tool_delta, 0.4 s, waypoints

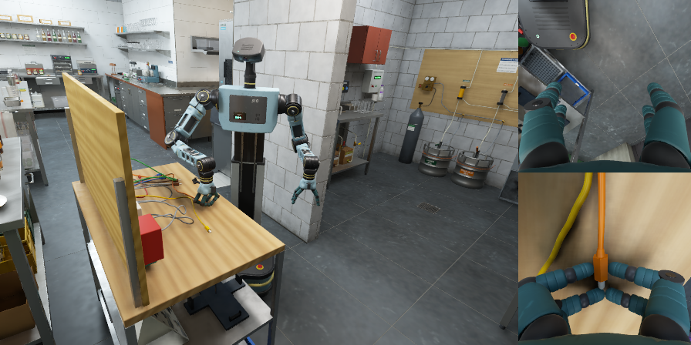R -216 697 1196, 1 100 0, 56 -1 83, 14, tips 19 -19 108, 19 11 109, -19 8 108, -19 -8 108. L 285 706 1315, 0 100 0, 100 0 -6, 112, tips 19 66 131, 19 -66 131, -19 -66 131, -19 66 131. Base. Camera 1540, 2 39 92, 100 -5 0

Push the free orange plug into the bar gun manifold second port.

R500500500500500500525t500489505i500519501m500517503r500482503 L500500500t500500500r500500500 B500500500
